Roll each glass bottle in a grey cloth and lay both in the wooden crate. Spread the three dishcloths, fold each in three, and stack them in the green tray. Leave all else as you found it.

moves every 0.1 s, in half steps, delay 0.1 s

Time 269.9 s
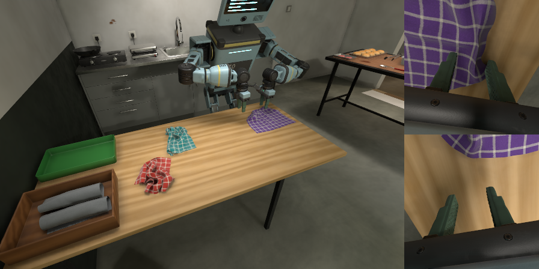C536 R561651517505600502536500407042e480591517 L603661546495600498464500593042e671614589

R530514470 L541486465
R530516470 L549498458
R530516470 L554504453
R530516470 L555508451
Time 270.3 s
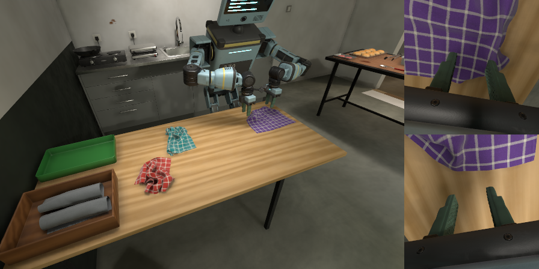C536 R567654510505600502536500407042e488593516 L612658539495600498464500593042e673611590

R530516470 L555508451
R530516470 L555508451
R530516470 L555508451500500502500
R529516472 L552510455
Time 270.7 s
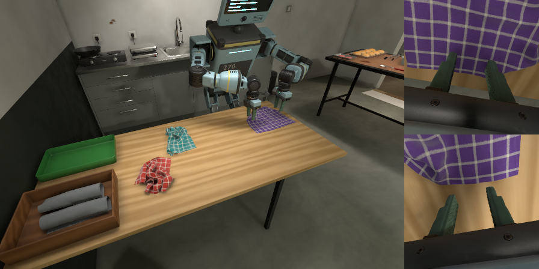C536 R574658504505600502536500407042e495595516 L624659528495600498464500593042e674609590

R527520474 L547512460
R522524476 L539518466
R517526479 L531524472
R512528484 L524528479
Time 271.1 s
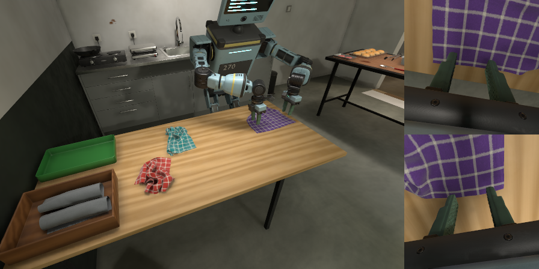C536 R579662498505600502536500407042e502597516 L634662520494600499464499593042e673608589

R510530486 L517528481
R506518491 L509518490
R503506497 L505508497
hold
